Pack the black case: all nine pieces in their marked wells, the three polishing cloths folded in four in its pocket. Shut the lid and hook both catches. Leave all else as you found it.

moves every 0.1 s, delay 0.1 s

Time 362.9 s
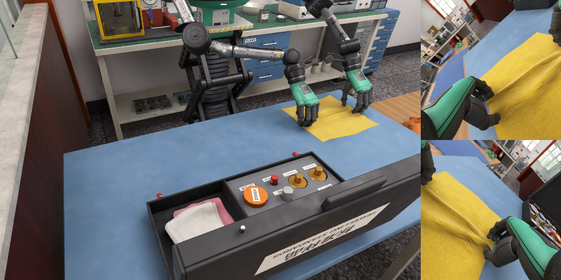C537 R585632455500600500547500412024t515530623i521568625m504569625r487565622l473567610e489574492 L635633478500600501462499593041t515481624i521425625m504425625r487424622l472423610e622562582

Rt500494501i500502500m500501500r500504500l500504500 L500504501t501492499i500505500m500501500r500506500l501506500
Rt500492501i500504500m500504500r500509500l500509500 Lt501483497i500510499m500503499
R499505500t500491501i500505501r500509500l500509500 L500505501t502476495i500513498m500506499
Rt500491501i500505501m500504501r500506500 Lt501483496r500502500
Rt500491501m500503501 L500504501t500494499r500503500l500502500
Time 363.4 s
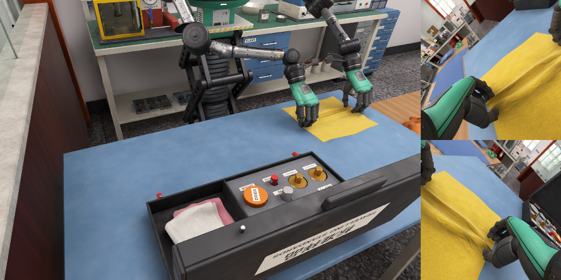C537 R585632455500600500547500412029t515527624i521570625m504571625r487571622l473573610e489574492 L635633478500600501462499593023t516467622i521431624m504428624r487430622l473428610e621562582

Rt500493501i500504500 L500504501t499503502i500501501m500502501r500504500l500504500
R499504500t500494501i500504500 Lt499507503i500499501r500504500l500505500
L500505501t499507502r500503500
Lm500501501r500503500l500503500
R499505499t500501500r500496500l500497500 Lt500504501i500498501m500500501
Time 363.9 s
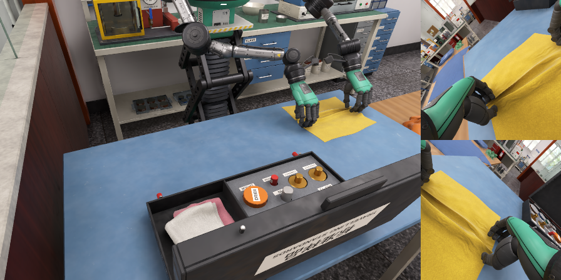C537 R585632456500600500547500412039t515520625i521575625m504573625r487573622l473575610e489574492 L635633478500600501462499593017t515466623i521436624m504433624r487435622l473434610e621563582

Rt500510498i500495499m500498499r500495500l500496500 Lt500506501i500496501m500498501r500498500l500498500
Rt501520496i500490499m500495499 L500505501t500509501i500494501m500496501r500494500l500493500
R499504499t502526493i500487497m500493498 L500505501t500509501i500494501r500493500l500492500
Rt502519495m500494499r500498500l500498500 Lt500509501i500494501m500496501r500495500
R499504500t500506499i500495499m500496500r500496500l500495500 Lt500507501i500494501m500496501
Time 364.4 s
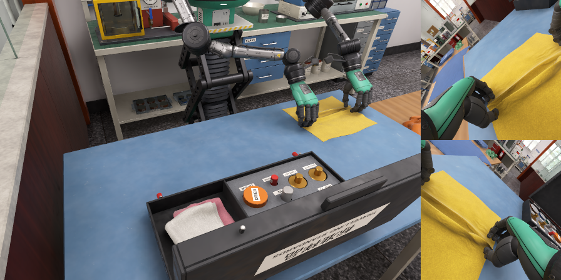C537 R585633455500600500547500412016t516536621i521566624m504569624r487568622l473571610e489574492 L635633478500600501462499593025t515473623i521433624m504432624r487431622l473429610e621563582

Rt499495502i500500501r500495500l500495500 Lt500506501
R500503500t499491504i500502502l500495500 L500504502t500505501i500495501m500497501
R500504500t499492503m500500501r500497500 Li500495501
Rt499494502i500503501r500498500l500498500 Lt500501501i500497501m500498501r500501500l500501500
R499505500t500495501i500503501m500500501r500498500l500498500 Lt500494499i500501500m500501500r500504500l500505500
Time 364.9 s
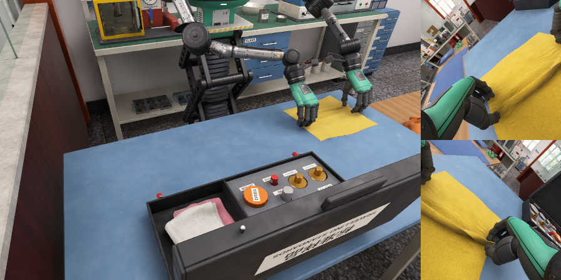C537 R585633455500600500547500412011t516537622i521562624m504564624r487562622l472565610e489574492 L635633478500600501463499593035t515478624i521429625m504429625r487429622l473427610e622562582

Rt500495501 Lt501490498i500504499
Rt500495501i500503501m500501501 Lt501483496i500508498m500504499r500504500
Rt500493502i500504501m500502501r500503500l500503500 L500505501t501481495i499510498m500505499
R499504500t500491502i500505501m500504501r500506500l500507500 L500505501m500505499r500502500l500502500
Ri500506501r500507500l500507500 Lt500495499r500503500l500503500
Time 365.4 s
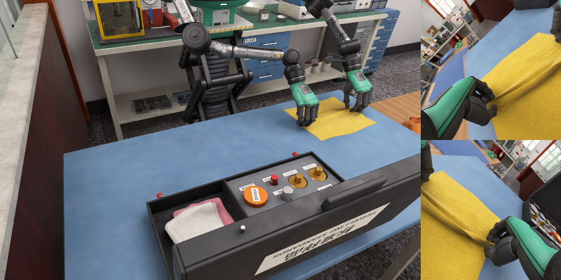C537 R585633455500600500547500412015t515534623i521563624m504564624r487563622l472565610e489574492 L635633478500600501463499593010t516460620i521437623m504433624r487434622l473432610e621563582

Rt499491501i500505501m500504501 Lt500503502i500501501m500502501r500504500l500504500
Rt499491501i500504501m500503501 L500505501t499507503i500499501m500500501
Ri500504501m500503501 Lt499508503i500498502r500503500l500503499
Rt500493501 Lm500500501r500503500l500503500
Rt500499501i500502501m500501501r500496500l500496500 Lt500506502r500501500l500502500
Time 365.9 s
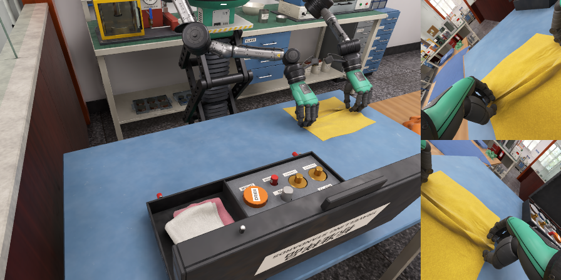C537 R585632456500600500547500412028t515525624i521568625m504568625r487569622l472570610e489574492 L635633478500600501462499593009t516462622i520440624m504436624r487439622l472437609e621563582

Rt501510499i500496500m500498500r500495500l500495500 Lt500507502i501496501m500499501r500498500l500498500
R499504499t502521495i500490498m500495499 L500505501t500509502i501495501m500498501r500495500l500495500
Rt503529490i500486495m500492497r500497500 Lr500494500l500494500
Rt503525490i499486495m500492497r500497500l500497500 Lt500506502i500498501m500500501r500498500l500498500
R500503500t501512495i499492498m500494499r500497500l500497500 Lt500501501m500499501r500505500l500505500
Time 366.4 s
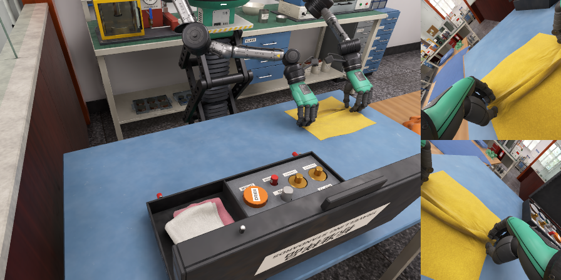C537 R585633455500600500547500412000t516545619i521559623m504561623r487563622l472565610e489575492 L635633478500600501462499593016t515467623i521437625m504436625r487434622l472432609e621563582

R500503500t501507498i499494499m500497501r500497500l500497500 Lt500496500i500502500m500501500
Rt501505499i500494499r500497500l500497500 L500505502t501493498i500504499
R499505499t500502500i500496499r500497500l500497500 Lt500496499i500503499r500502500
Rt500498501i500497500r500497500l500497500 Lt500499500i500501500l500501500
R499505500t500498501i500498500 Lt500498500i499502500m500501500r500501500
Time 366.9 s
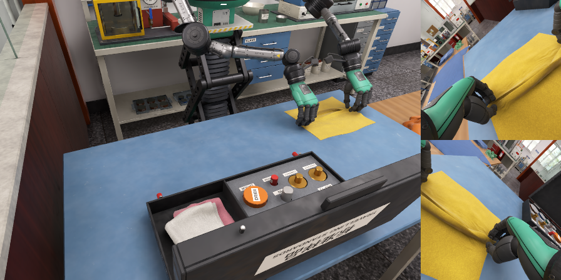C537 R585633455500600500547500412000t516543621i520558624m504559624r487558622l472560610e489575492 L635633478500600501463499593009t516462622i521440624m504437624r487441622l472438609e621563582

R499504500t500497502m500500501 Lt501492498i499504499m500502500
Rt501505499i500496499m500499500r500499500l500499500 L500505501t502483493i499509497m500505499r500501500l500501500
Rt501512495i500492498m500497499r500499500 Lt502481491i500511496m500506498r500502500l500502500
Rt503521490i500488496m500494498l500498500 Lt503480490i500512495m500506498
Rt503522489i499487495r500499500 L500505502t503480489i499513495m500505498
Rt503522489i499486495m500494498r500499500 Lt502479489r500501500l500501500
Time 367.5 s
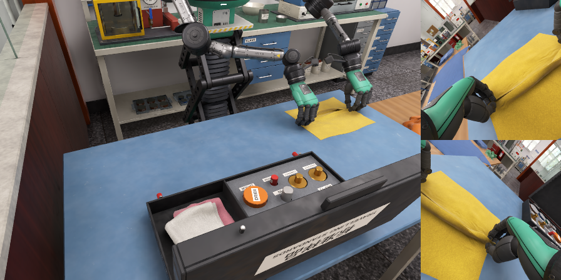C537 R585633455500600500547500412000t516543621i521557624m504558623r487556622l472558610e489575492 L635633478500600501462499593000t517456621i521442624m504443623r487443622l472441609e621563582

Rt503522489m500494498r500498500l501499500 Lt502479489i499514495m500504499r500501500l500502500
Rt503523489i500484494
Rt503523488m501493498r500498500l500498500 Lt503478489i500515495m500504499r500501500
Rr500498500 L501505501m500504499r500502500
Rt503523488i498483494m501492497 Li499516494m501505498l501501500
Lt503477488r500502500l501502500
Rr500499500l500499500 Li499517494
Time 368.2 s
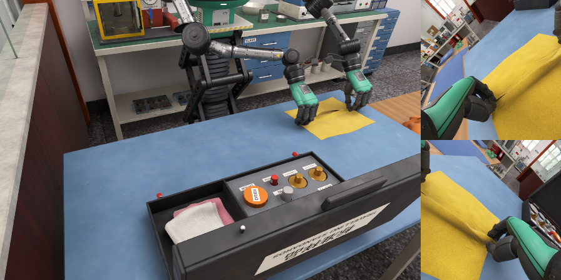C537 R585632455500600500547500411000t515544621i523557625m505556624r487553622l472555610e489575492 L635633478499600501462499593000t516455621i520442624m504445623r487445622l472443609e621563582

Rt504524488i497483493m500492497r500499500 Lm500505498l500501500
Rl500498500
Rr500499500 Lt503476487r500501500
Rt505525487 Lt503475487m500505498
R498504499i500482492 L501504502l500501500
R498502499e499498496 L501502502
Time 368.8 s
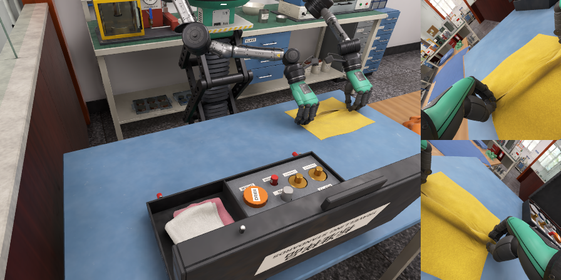C537 R585632456501600500547500412000t514544622i519557625m504555624r487552622l472553610e489575492 L635633478499600501463499593000t516456622i520443625m504446623r487447622l473445609e621563582

R499496499m501492496e498495492 L501496501t503475487i499517493
R499489499e498494490 L500489501i499518493r500501500
R500482499e498494492 L500482500t503475487m501505498
R500479500e498495494 L499479501
R500477500 L500478501l500501500
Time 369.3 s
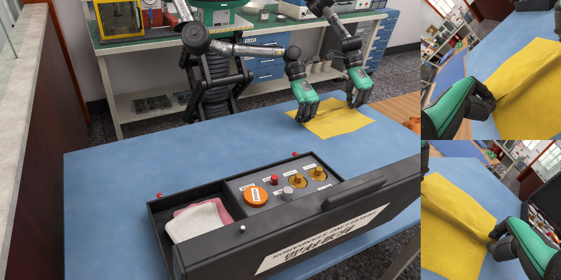C537 R585628455500600500547501412000t514544621i519557625m505555624r487551622l472553610e488572488 L635628479499600502462498593000t515455622i519442625m504446624r487448622l472446609e623560583

R500478500 L500478500i501519492m500506497
R500479500 L500478500t504474486
R500479500 L499479500499500500500
R500479500 L499479500
R500479500 L498479500r500501500
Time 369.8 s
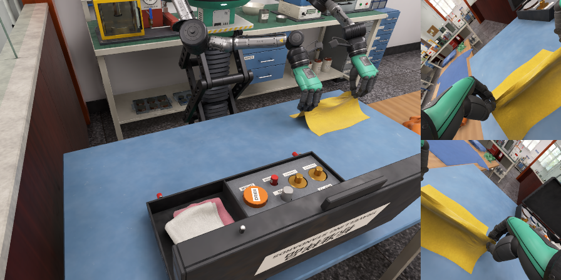C537 R585618455500600500547501412000t514544621i519557625m505555624r487551622l472553610e487571487 L635618479500600501462499593000t515455622i518442625m504446624r487448622l472447609e625556585

R500480500 L499479501
R500480500 L499480501
R500483500 L499483500
R501488500 L500488500
R500494500 L500494500
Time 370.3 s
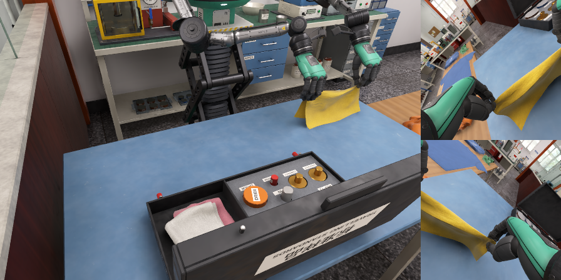C537 R585607455500600500547500412000t514544621i519557625m505555624r487551622l472553610e488568485 L635607479500600501462499593000t515455622i518442625m504446624r487449622l472447609e627552586

hold
hold
R500500500 L499500500
hold
hold
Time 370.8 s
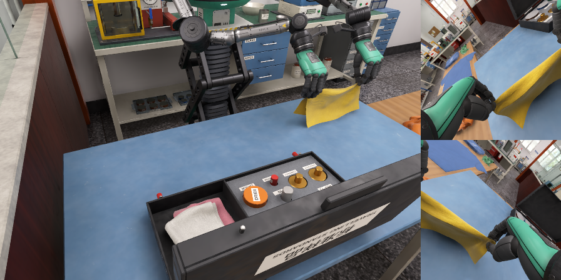C537 R585606455500600500547501412000t514544621i519557625m505555624r487551622l472553610e488568485 L635606479499600501462499593000t515455622i518442625m504446624r487449622l472447609e627552586

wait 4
R498497501 L498497500
R496494502 L496494501
R491490503 L492490503
R486487504e489499493 L486487505
R480487506501500501500 L480487506501500500500
